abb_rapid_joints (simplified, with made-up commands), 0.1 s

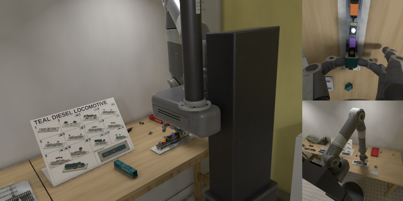R joints 23 49 0 130 -6 -1 -23, 406 -147 47, 4 -1 -100, 99 9 3, 27, tips 0 -29 155, 30 95 176, 0 21 157, -30 95 176. Torso joints 963. Base. Camera -531 580 596, 82 -50 -29, -54 -84 -9
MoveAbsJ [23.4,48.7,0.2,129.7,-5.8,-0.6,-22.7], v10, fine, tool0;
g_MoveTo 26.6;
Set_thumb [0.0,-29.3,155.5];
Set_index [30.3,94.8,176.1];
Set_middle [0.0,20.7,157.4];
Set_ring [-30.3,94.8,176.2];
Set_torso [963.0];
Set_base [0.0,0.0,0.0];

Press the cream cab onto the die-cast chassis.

MoveAbsJ [23.7,48.8,0.4,129.7,-5.9,-0.6,-22.8], v20, fine, tool0;
g_MoveTo 11.5;
Set_thumb [0.0,-19.3,153.3];
Set_index [30.3,94.7,176.1];
Set_middle [0.0,3.4,151.5];
Set_ring [-30.3,95.5,176.1];
Set_torso [961.8];
